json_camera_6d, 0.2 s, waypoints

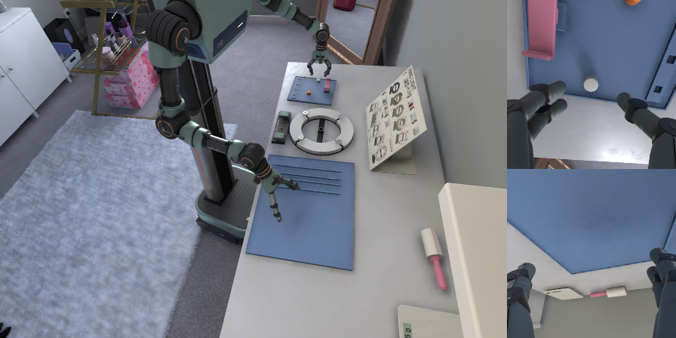R 124 121 1166, 55 71 45, 47 -70 53, 126, tips 0 -75 146, 12 74 147, -12 74 147. L 366 -538 1772, 8 63 77, -98 -8 17, 57, tips 0 38 145, 12 -36 146, -12 -36 146. Base. Camera 1121, -8 -63 -77
{"right": {"position": [0.124, 0.121, 1.166], "rotation": [-0.690, 0.085, 0.719, 0.469, -0.704, 0.534], "gripper": 0.126, "thumb": [0.000, -0.075, 0.146], "index": [0.012, 0.074, 0.147], "middle": [-0.012, 0.074, 0.147]}, "left": {"position": [0.366, -0.538, 1.772], "rotation": [-0.171, 0.770, -0.615, -0.982, -0.081, 0.171], "gripper": 0.057, "thumb": [0.000, 0.038, 0.145], "index": [0.012, -0.036, 0.146], "middle": [-0.012, -0.036, 0.146]}, "base": [0.000, 0.000, 0.000]}

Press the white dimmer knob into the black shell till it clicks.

{"right": {"position": [0.124, 0.121, 1.166], "rotation": [-0.690, 0.085, 0.719, 0.469, -0.705, 0.532], "gripper": 0.126, "thumb": [0.000, -0.075, 0.146], "index": [0.012, 0.074, 0.147], "middle": [-0.012, 0.074, 0.147]}, "left": {"position": [0.365, -0.538, 1.771], "rotation": [-0.171, 0.770, -0.615, -0.982, -0.082, 0.171], "gripper": 0.057, "thumb": [0.000, 0.038, 0.145], "index": [0.012, -0.036, 0.146], "middle": [-0.012, -0.036, 0.146]}, "base": [0.000, 0.000, 0.000]}
